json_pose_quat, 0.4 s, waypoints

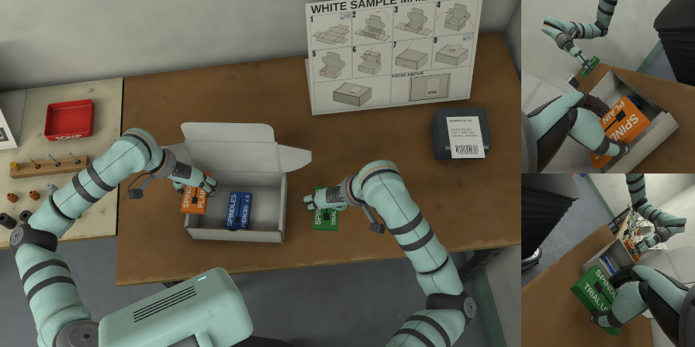R 484 -149 125, 17 1 -99, -7 100 0, 49, tips 12 12 104, 18 73 105, 4 74 105. L 490 153 123, 0 1 -100, -6 100 1, 49, tips 13 -6 105, 18 -67 105, 3 -68 105. Base. Camera 62 -157 1189, 41 14 -90, 14 -99 -9
{"right": {"position": [0.484, -0.149, 0.125], "rotation": [0.086, -0.034, 0.996, 0.002], "gripper": 0.049, "thumb": [0.012, 0.012, 0.104], "index": [0.018, 0.073, 0.105], "middle": [0.004, 0.074, 0.105]}, "left": {"position": [0.490, 0.153, 0.123], "rotation": [0.000, 0.032, -0.999, -0.006], "gripper": 0.049, "thumb": [0.013, -0.006, 0.105], "index": [0.018, -0.067, 0.105], "middle": [0.003, -0.068, 0.105]}, "base": [0.000, 0.000, 0.000]}

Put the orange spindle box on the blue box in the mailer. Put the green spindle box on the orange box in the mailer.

{"right": {"position": [0.484, -0.150, 0.125], "gripper": 0.034, "thumb": [0.014, 0.034, 0.099], "index": [0.017, 0.059, 0.104], "middle": [0.004, 0.066, 0.104]}, "left": {"position": [0.492, 0.074, 0.091], "rotation": [-0.001, 0.033, -0.999, -0.003], "gripper": 0.034, "thumb": [0.014, -0.028, 0.102], "index": [0.017, -0.052, 0.103], "middle": [0.003, -0.061, 0.103]}}
